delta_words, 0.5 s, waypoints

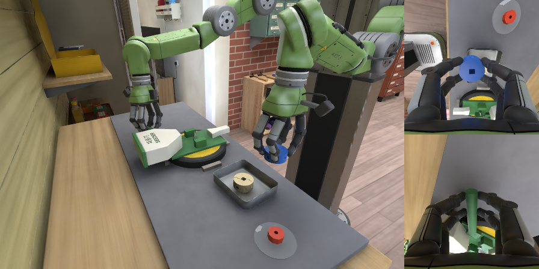R -198 344 688, 3 98 -19, 50 16 85, 16, tips 18 -16 146, 18 16 146, -18 17 146, -18 -16 146. L 159 278 428, -6 100 -5, -83 -8 -56, 31, tips 19 24 146, 18 -23 146, -18 -23 146, -18 24 146. Base. Camera 411, -2 48 88, 100 3 0

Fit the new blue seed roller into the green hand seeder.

R up 1 tipaway 0 close 15t500509497i500486494m500488496r501512496 L left 103 up 4 away 103 cw 5 close 14t500488496i500519493m500517494r500482493 B500500500
